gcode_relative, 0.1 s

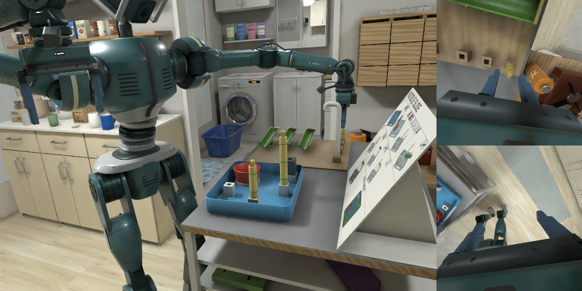R 368 -299 319, 0 0 -100, 0 -100 0, 110. L 390 661 89, -1 0 -100, -44 90 0, 40. Base. Camera 1027 -459 423, -75 59 -31, 64 77 -8

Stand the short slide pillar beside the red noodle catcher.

T2 G91 G1 X-0.4 Y0.2 Z-10.4
